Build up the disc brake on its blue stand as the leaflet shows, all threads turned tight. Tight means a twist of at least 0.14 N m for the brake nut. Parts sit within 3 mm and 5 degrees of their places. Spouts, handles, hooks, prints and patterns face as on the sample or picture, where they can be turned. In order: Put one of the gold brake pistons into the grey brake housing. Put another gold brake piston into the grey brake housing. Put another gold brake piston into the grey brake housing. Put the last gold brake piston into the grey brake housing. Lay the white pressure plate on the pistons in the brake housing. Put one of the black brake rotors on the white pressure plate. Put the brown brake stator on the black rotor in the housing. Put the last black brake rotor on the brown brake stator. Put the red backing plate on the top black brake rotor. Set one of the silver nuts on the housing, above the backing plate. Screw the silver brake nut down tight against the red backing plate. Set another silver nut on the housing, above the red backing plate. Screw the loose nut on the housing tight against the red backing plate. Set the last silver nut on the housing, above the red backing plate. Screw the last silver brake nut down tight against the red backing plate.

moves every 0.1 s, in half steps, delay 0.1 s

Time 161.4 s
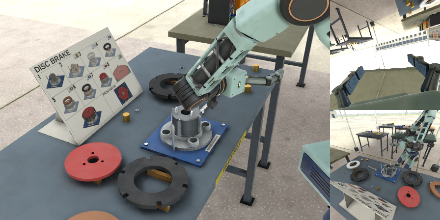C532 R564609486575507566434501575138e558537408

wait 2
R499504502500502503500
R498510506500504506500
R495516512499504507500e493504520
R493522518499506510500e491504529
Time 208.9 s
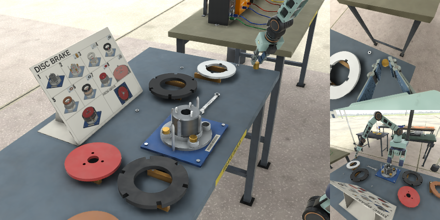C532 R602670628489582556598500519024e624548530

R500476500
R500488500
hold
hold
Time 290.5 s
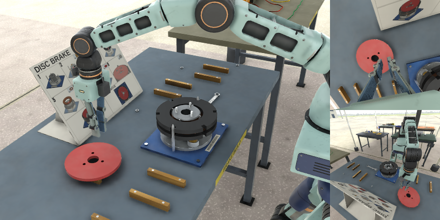C532 R445655479500600499548501588019e529561465

hold
hold
hold
R500516500500500500532
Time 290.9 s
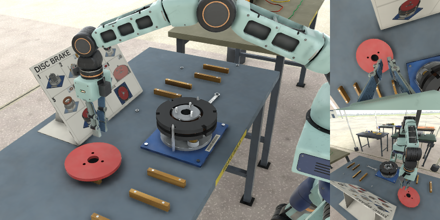C532 R446655479500600499548501588019e529561465

R501532502500500500540
R501546502502500499540
R501550502502500499540
R502546499500500500540
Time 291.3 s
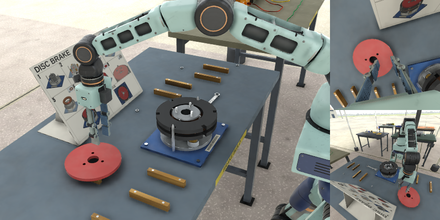C532 R446662480500600500548500588049e528563465

R501532502500500500530
R501514502
R500504500
hold
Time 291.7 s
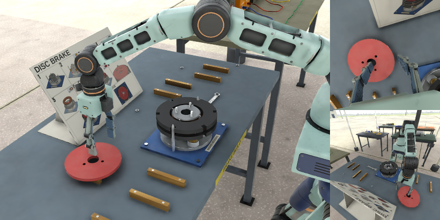C532 R446668480500600500548500588086e527567465

hold
hold
hold
R502500499
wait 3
R498514496
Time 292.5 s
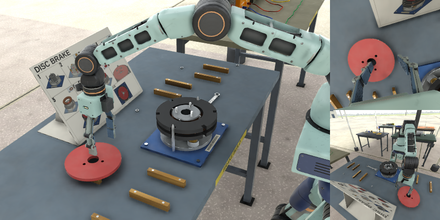C532 R446668480500600500548500588086e527566465

R498526494
R498530496
R498522501
R500512500
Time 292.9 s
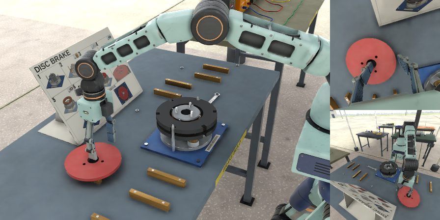C532 R446673479500600500548500588086e525570465

R500504500
hold
R500500500500500500460
R500500500500500500460
R500500500500500500460
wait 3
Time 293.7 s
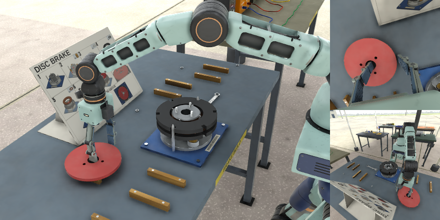C532 R446674479500600500548500588086e525570465

hold
R500500500500500500460
R500500500500500500490
R500500500500500500490
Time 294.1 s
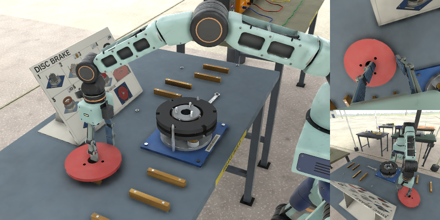C532 R446674479500600500548500588073e525570465

R500500500500500500490
hold
R500496500
R500482500
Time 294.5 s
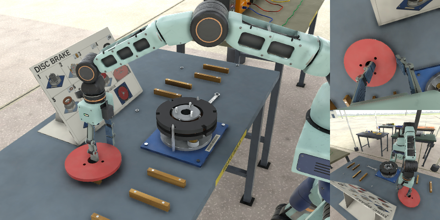C532 R446674479500600500548500588072e525570465

R500464500
R497454499
R500456500
R500472500
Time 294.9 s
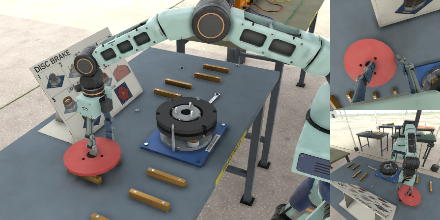C532 R446667479500600501548499588072e526567464

hold
R500498500498500501500
hold
R503494501
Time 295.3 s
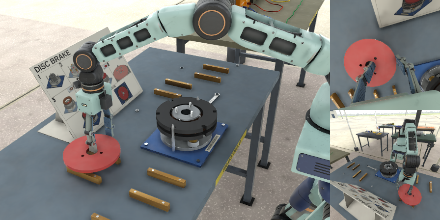C532 R446665479500600501548499588072e527565464

R514484503496506502500
R528472505496514502500
R548454510499520503500
R562444512500526500500
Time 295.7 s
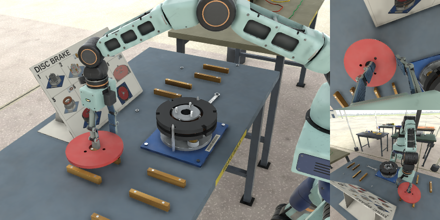C532 R450662480500600500554500584072e529560465

R575436513497530499500
R581436517497534499500
R584446518498536501500
R585458515499536498500
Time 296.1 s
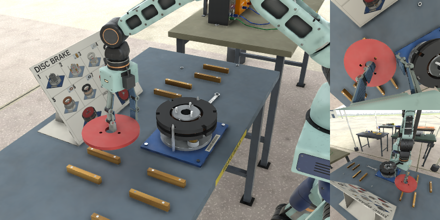C532 R466649483499600500572501569072e541541463

R588472516499536498500
R583484516497534499500
R576492515497532499500
R565496513500528500500
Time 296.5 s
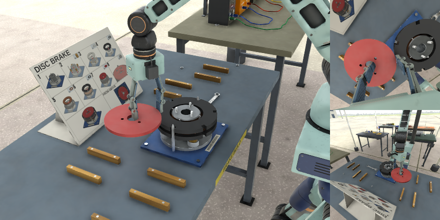C532 R485644487499600499588501547072e554528462

R548498510500520500500
R534496507500514500500
R515496504
R504498500
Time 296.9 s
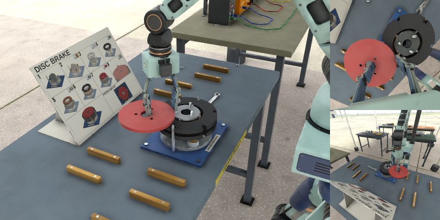C532 R494644489499600500594501534072e560523461

hold
hold
R515496509
R533498521
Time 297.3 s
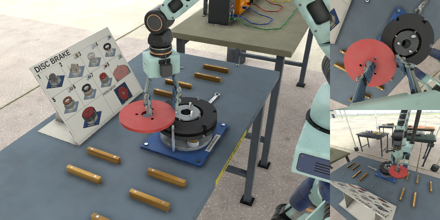C532 R495644489500600500594500534072e560523461

R554498533
R567500543
R578500549
R583502551
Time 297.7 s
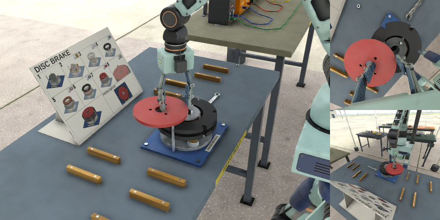C532 R507645497499600500594501534072e566520463

R579504546
R566506541
R548506531499500498500
R533506521
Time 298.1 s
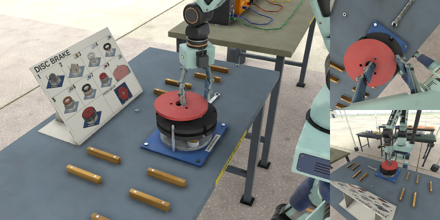C532 R522646507499600500594501534072e573517467

R515504509
hold
hold
R500496500501500502500
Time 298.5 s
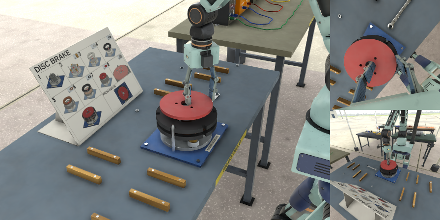C532 R525647509500600500594500534072e574517468

hold
R502500499
R501506497
R501508497
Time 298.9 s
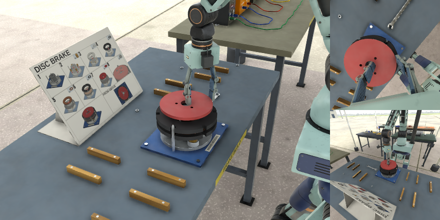C532 R526648509500600500594500534072e574517468

R500508500501500502500
R500508500
R500508500
R500508500
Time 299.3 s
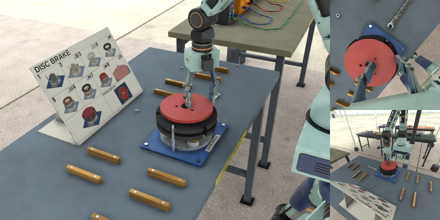C532 R526650509500600501594500534072e573518468

R500508500
R500508500
R500508500
R500508500
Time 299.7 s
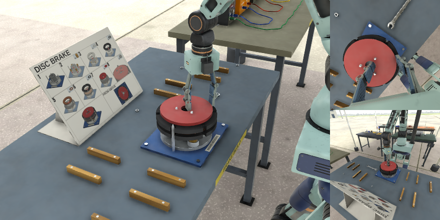C532 R526653509500600501594500534072e571519469

R500506500
hold
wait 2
R500506500502500499511
hold
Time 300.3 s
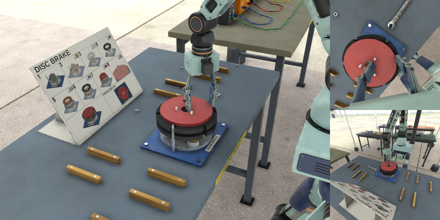C532 R526653509500600500594500534072e571519470

hold
hold
R502498499
R499484498
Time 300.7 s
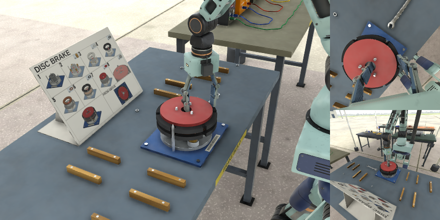C532 R525654509500600501594500534083e570519469

R500470500
R500464500
R500470500
R500482500
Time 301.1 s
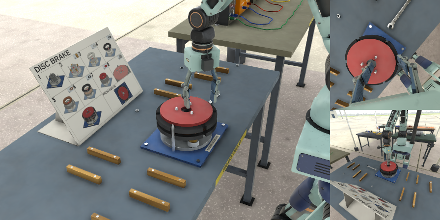C532 R526649509500600501594500534083e573517468

hold
hold
hold
R491492515501498502500
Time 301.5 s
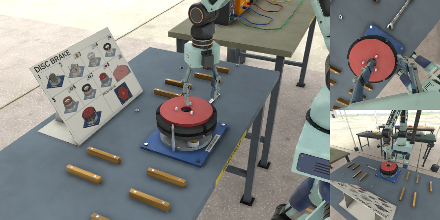C532 R526647509500600501594500534083e575516467

R480484530504494505500
R471482549509490505500
R463486562512486508500
R461500567510486509500
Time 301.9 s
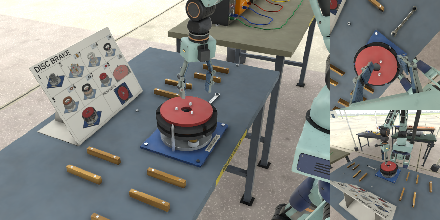C532 R521643517497600505592501540083e574517468

R462512564510488509500
R470518548509490507500
R482514529507494506500
R491508515
